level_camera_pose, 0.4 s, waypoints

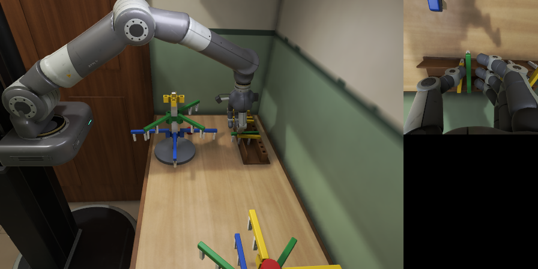R 180 570 871, 6 100 6, -8 -5 100, 19, tips 0 -22 176, 30 20 178, 0 20 178, -30 20 178. Base. Camera 675, 2 58 81, 100 -4 0
R545642468506600506492495600019t500500500i500500500m500500500r500500500 B500500500

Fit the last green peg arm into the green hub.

R549642469506599515493485599011t500502500i500497500m500497500r500497500
